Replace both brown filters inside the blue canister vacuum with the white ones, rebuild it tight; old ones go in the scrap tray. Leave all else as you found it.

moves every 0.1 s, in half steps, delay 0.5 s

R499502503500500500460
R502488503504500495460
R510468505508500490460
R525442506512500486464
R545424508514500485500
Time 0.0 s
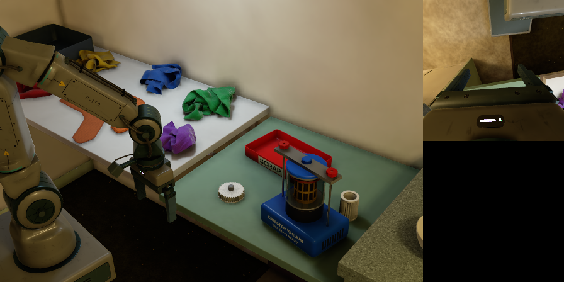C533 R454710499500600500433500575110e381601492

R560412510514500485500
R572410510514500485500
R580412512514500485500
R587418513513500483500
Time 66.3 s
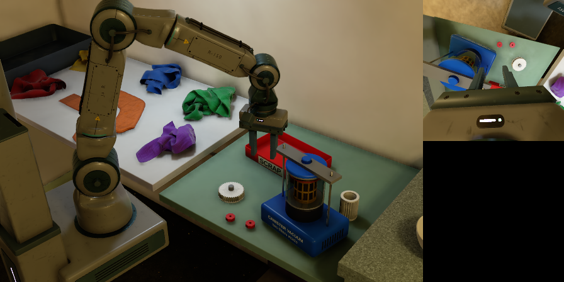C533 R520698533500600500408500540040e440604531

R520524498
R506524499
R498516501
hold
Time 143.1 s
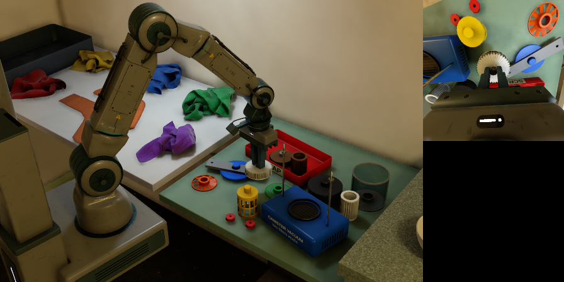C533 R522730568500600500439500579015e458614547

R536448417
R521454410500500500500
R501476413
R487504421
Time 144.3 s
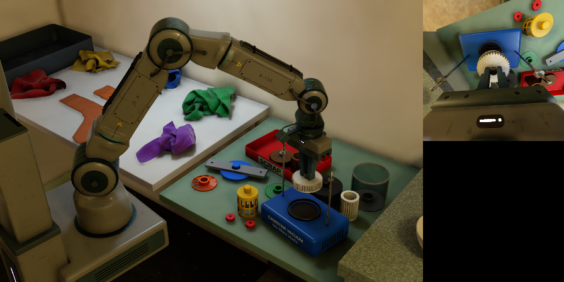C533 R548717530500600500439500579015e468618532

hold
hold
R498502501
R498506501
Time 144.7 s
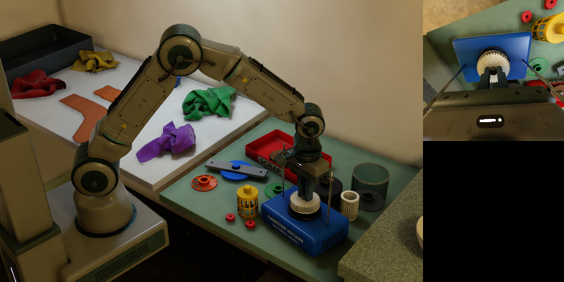C533 R547730528500600500439500579015e473622532

R497510502
R497512502
R498512501
R498510501
R498510501
R499510503
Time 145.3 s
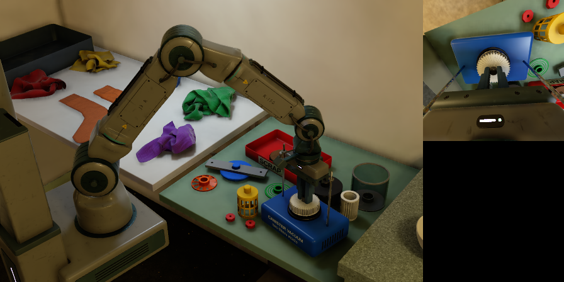C533 R547731528500600500439500579015e474622532

R499510503
R498500501
hold
hold
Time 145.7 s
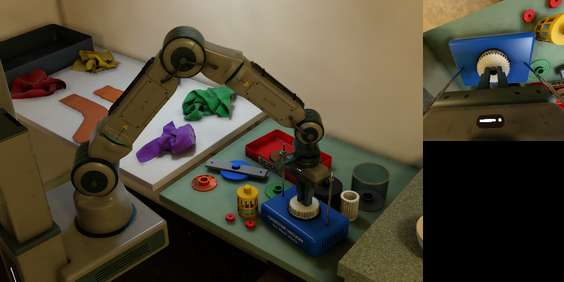C533 R547734528500600500439500579015e475623532

hold
hold
hold
R499502503500500500514
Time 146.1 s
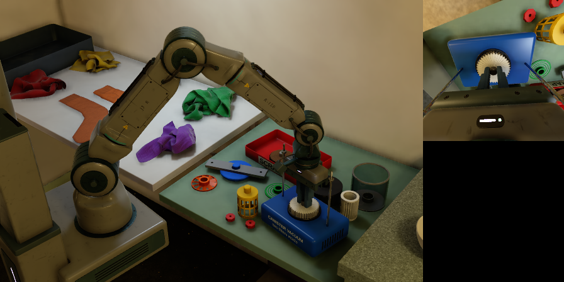C533 R547735528500600500439500579015e475623532

hold
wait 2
R498494501
R498486501
R498478501
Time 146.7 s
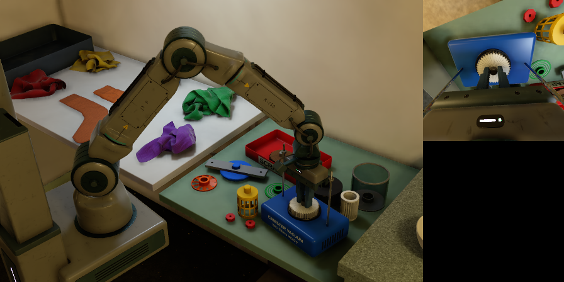C533 R547735528500600500439500579029e475623532

R499470503
R506458506500502500500
R513448511500504500500
R524450528500508500500
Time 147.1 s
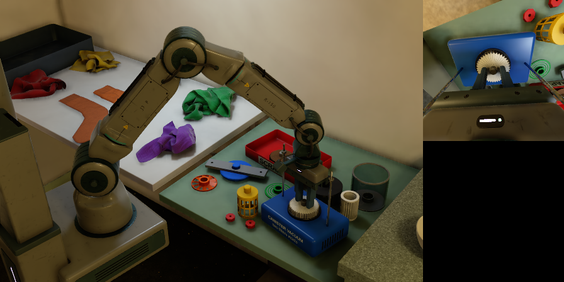C533 R547734528500600500439500579029e475623532

R527464549500512500514
R517486574500516500500
R498502590500518500500
R475518597500520500500
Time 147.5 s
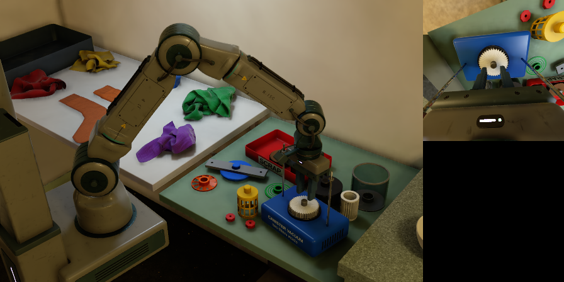C533 R548727529500600500440500580029e472621532

R458528596500520500500
R446540589500520500500
R442548582500520500500
R442564570500520500500
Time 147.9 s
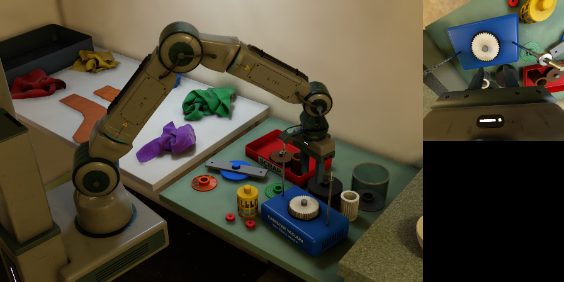C533 R553720540500600500448500585043e472621536

R448576557500520500500
R463584539500516500500
R478582522500510500500
R490566511500506500500
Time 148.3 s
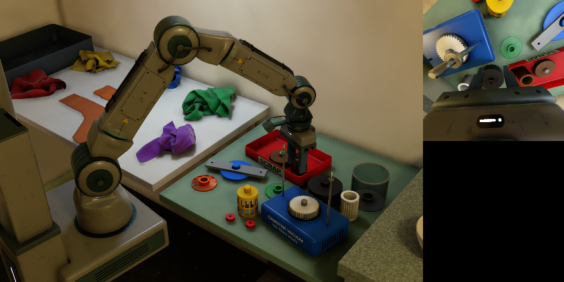C533 R544726558500600500460500592043e470621545

R495544503
R498522501
hold
hold
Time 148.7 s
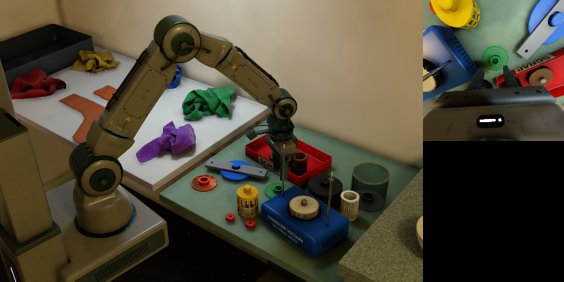C533 R535742569500600499472501596043e469623553

hold
R498514501
R498526501
R497530502
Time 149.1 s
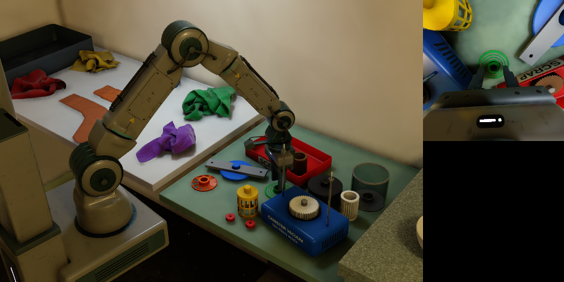C533 R534750569500600499474500597043e473628556

R498524501
R498514501
hold
hold
R498500504500500500480
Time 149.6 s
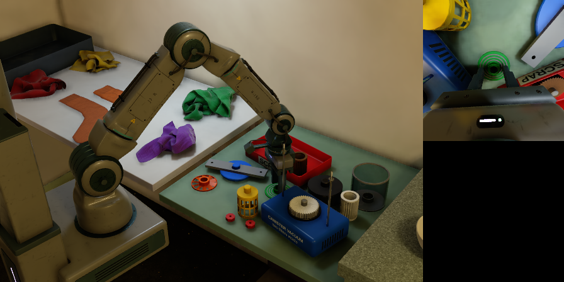C533 R534753569500600499474500597043e475629556

hold
hold
hold
R500502500
hold
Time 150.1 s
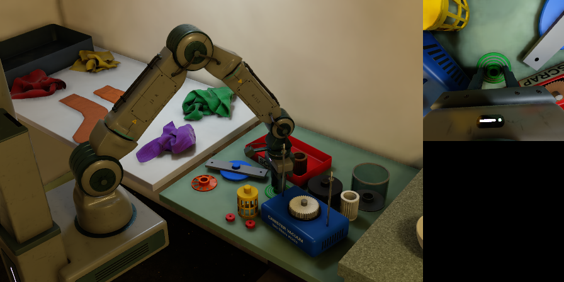C533 R534755569500600499474500597043e476631557

hold
hold
R498482501
R498460501
R502432499
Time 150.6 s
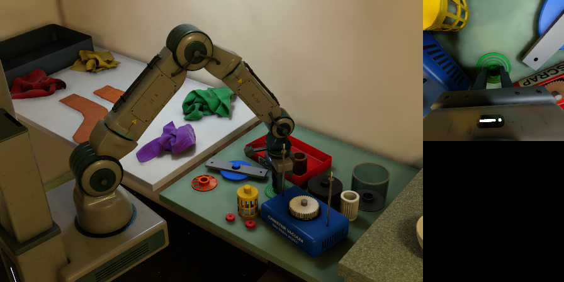C533 R534755569500600500474500597027e476631557

R507414496
R517402490
R526402482500500500500
R541412468
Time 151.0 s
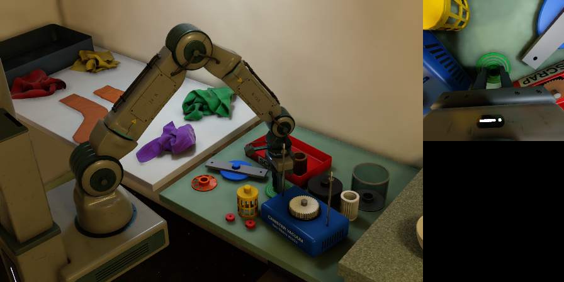C533 R534753569500600500474500597027e476630556

R551430453
R555456432
R552480417
R538502404
